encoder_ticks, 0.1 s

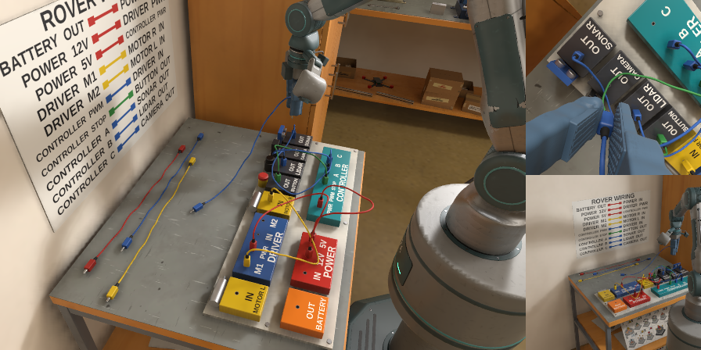R joints 25 24 102 0 55 -54, 512 -221 176, -1 0 -100, -50 87 1, 11. Torso joints 53. Base. Camera 391 710 726, 16 -75 -65, -97 -25 5
2328,2324,3203,2049,2669,1429,11,53,0,0,2048

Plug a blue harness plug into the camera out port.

2327,2340,3215,2057,2643,1459,0,53,0,0,2048
